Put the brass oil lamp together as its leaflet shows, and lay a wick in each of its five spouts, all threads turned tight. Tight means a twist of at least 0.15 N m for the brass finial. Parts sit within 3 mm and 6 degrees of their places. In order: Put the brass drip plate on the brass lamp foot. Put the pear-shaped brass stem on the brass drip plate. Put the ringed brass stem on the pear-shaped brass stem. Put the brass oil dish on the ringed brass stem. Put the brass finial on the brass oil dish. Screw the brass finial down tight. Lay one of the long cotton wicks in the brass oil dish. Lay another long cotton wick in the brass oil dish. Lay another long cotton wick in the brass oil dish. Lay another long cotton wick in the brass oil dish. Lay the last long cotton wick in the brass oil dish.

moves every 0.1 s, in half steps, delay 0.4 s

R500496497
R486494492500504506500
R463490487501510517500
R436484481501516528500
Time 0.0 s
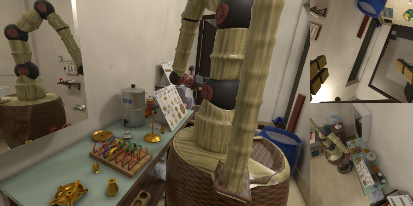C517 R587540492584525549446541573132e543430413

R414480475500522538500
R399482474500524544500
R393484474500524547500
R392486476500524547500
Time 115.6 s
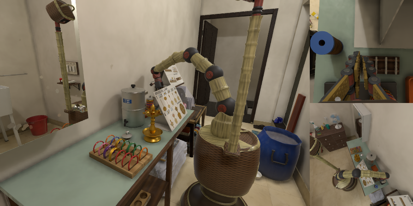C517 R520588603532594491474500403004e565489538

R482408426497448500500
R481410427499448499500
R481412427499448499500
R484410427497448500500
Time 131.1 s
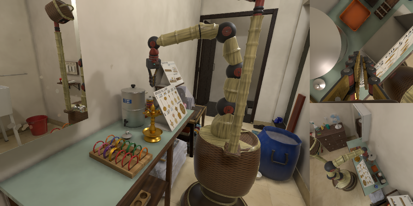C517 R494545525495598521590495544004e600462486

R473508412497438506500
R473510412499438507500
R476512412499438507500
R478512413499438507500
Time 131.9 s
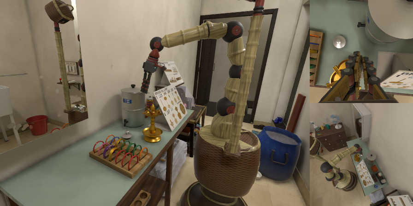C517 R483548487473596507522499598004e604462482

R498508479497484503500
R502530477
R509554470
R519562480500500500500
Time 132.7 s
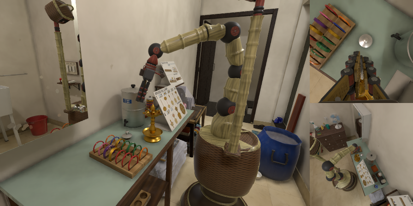C517 R479560468470595496484499599004e601463481

hold
hold
hold
hold
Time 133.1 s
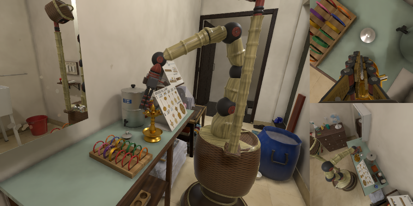C517 R484568468469595495483499599004e603463481

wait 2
R504498504
R506498505
R504496504
hold
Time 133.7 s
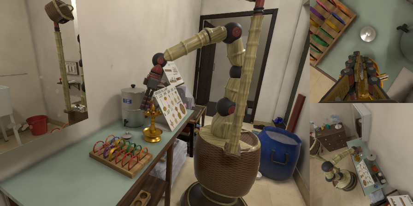C517 R484568468470595495483499599004e603463481

hold
R506504500
R508510500
R510514501
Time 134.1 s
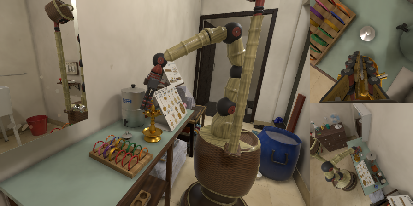C517 R485568469470595495483499599004e603463481

R507512501499500501510
R504508501499500501508
hold
hold
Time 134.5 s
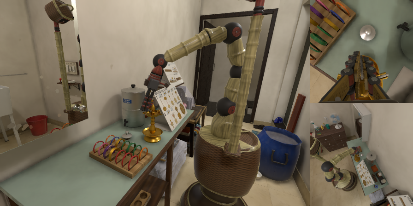C517 R486570469470595496483499599004e603464481

hold
hold
hold
hold
hold
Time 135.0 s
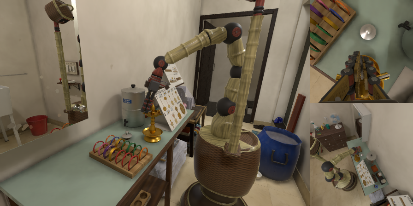C517 R486572469469595495483500599004e603464481

hold
hold
hold
R494472500
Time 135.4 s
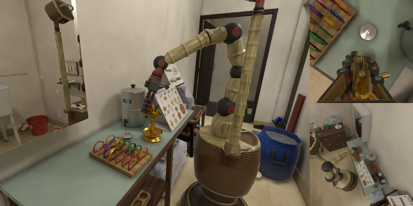C517 R486572469469595495483500599014e603464481

R486446500
R485420513499500499500
R491414533498502496500
R502418562498508493500
R515436586498512490508
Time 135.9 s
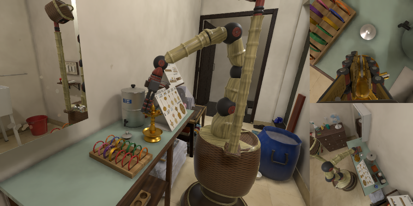C517 R485568469469595495483500599014e603463482

R524450600500512489500
R529456604501512487500
R530462605500514486500
R530466605500514486500
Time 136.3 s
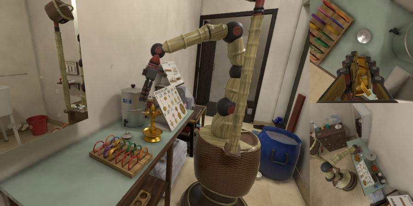C517 R483553477473596495487502599014e605462483

R533474608500514486500
R533480611501514487500
R533486611501514487500
R533492611500512486500
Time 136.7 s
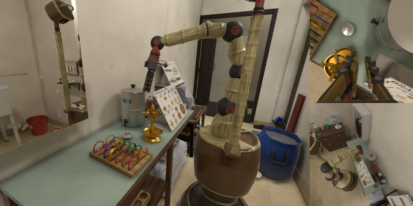C517 R489543501482598495497504600014e604461484

R532496612500512486500
R532500612500514486500
R533502611501514487500
R533506611501514487500
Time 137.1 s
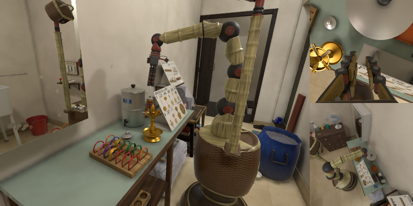C517 R495540521489599495506505600022e600461488

R533520608501512487500
R531536604500512486500
R528556595500514486500
R524570586500514486500
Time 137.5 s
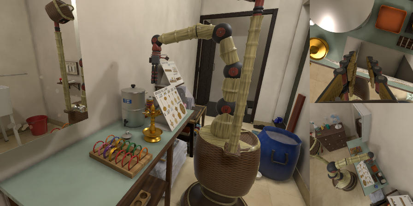C517 R501541543498600494515506599022e592463496

R522584573501512487500
R522588567501512487500
R522592562501514487500
R519594562501514487500
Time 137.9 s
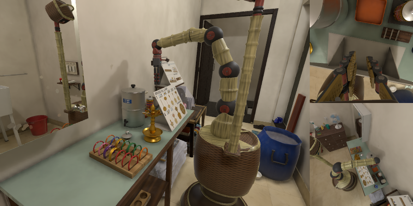C517 R506549564507599492525506597022e584467507

R519592562501512487500
R519590562501512487500
R519588556500512489500
R517584552500510489500
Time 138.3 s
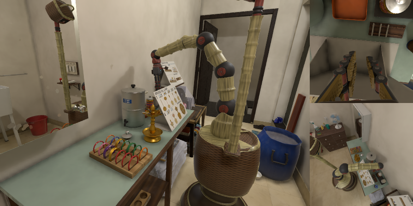C517 R511570579516598490535504594022e575474518

R516580548501506493500
R513578542
R509570528
R506562514501500501500
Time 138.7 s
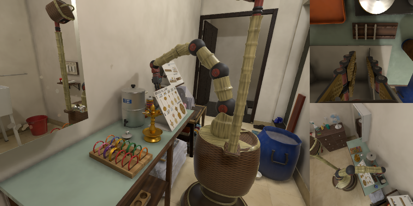C517 R514587590523597487542502591022e567484530

R503546503
R501532499
R500514497
hold
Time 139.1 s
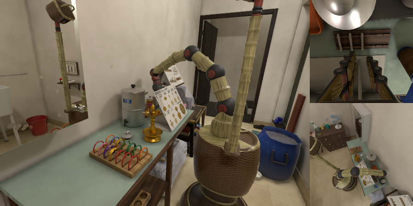C517 R516604598525596487544501590022e564491537

R501496499
hold
hold
hold
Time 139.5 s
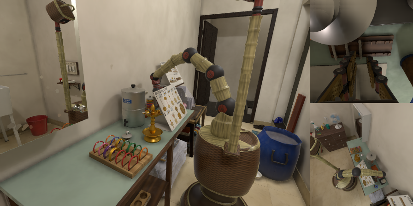C517 R516609598525596487544501590022e563493538

hold
hold
R500496494
hold
R498498496
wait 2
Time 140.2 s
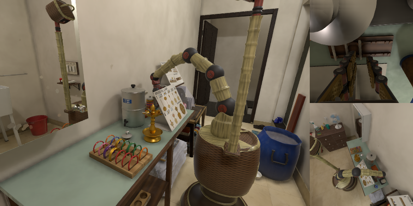C517 R516609598524596487544501590022e563493538

R501498499500500500489
R500502497
R499504499
R499506499
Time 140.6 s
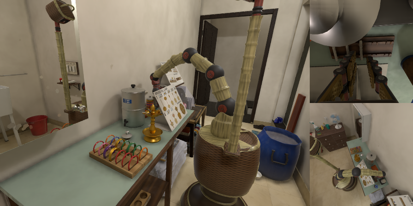C517 R516609598525596487544500590022e563493538

R499504499501502499500
R500504497
R500504497
R501506499
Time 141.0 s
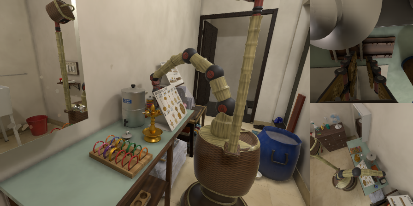C517 R515611598525596487544501590011e562494539

R501506499
R501504499
R501502499
hold
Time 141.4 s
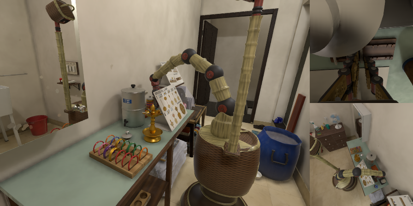C517 R515612598525596487545500589011e561495539

R500498497
R500496497501500501489
hold
hold
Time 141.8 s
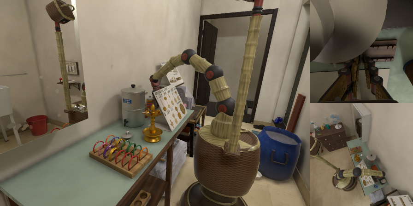C517 R515613598525596487545500589011e561495540

hold
hold
hold
hold
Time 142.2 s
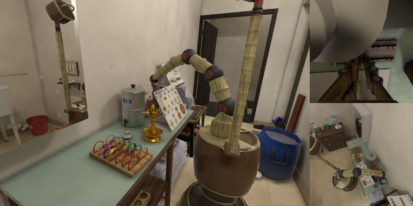C517 R515613598525596488545500589007e561495539

hold
hold
hold
R501472499
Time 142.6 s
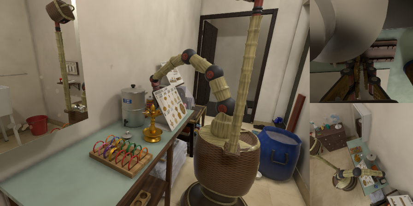C517 R515613598525596488545500589004e561495539

R501444496
R498414487500496500500
R496402475499492499500
R489396462500486500500
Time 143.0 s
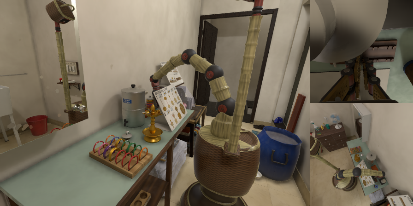C517 R515610598525596488545500589004e562494539

R486398451500478500500
R484402444500474497500
R484402441500474497500
R483404440499474499500
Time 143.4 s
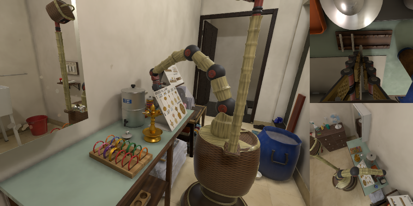C517 R514593594525596489540500592004e566486532

R484404438499474499500
R483404440499472499500
R483404440499472499500
R483406437499474499500
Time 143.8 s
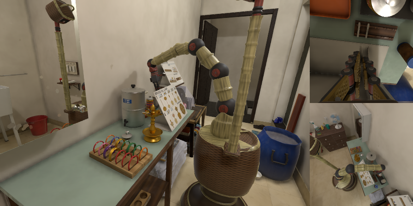C517 R511574583527596495522499598004e569478520

R484408435499474499500
R485416428499474499500
R486426418499474499500
R490446405499474499500
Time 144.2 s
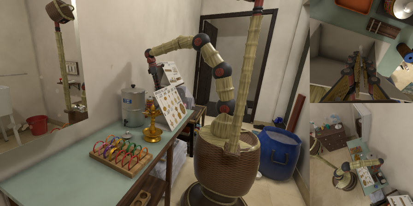C517 R507554570528596500502499600004e573472511

R493462397497472500500
R495478391497474500500
R498490388497474500500
R498498388499474499500
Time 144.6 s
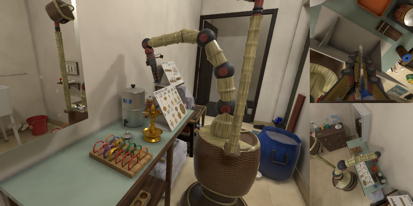C517 R503539551528596507481499598004e578467501

R500500390497474500500
R500500390497474500500
R501500391497474500500
R505508389497474500500
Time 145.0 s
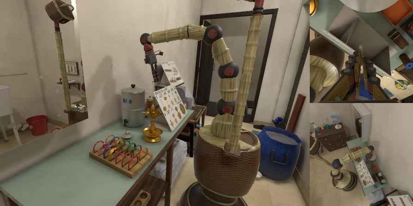C517 R502537530527595512464499593004e584464492

R512518394497474500500
R525536403497474500500
R536548415497474500500
R539558435497476500500
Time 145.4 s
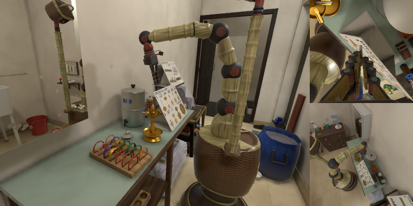C517 R502538507525595517447499585004e589463485

R533560454497482500500
R519568465497490500500
R505572472
R491568475499498499500
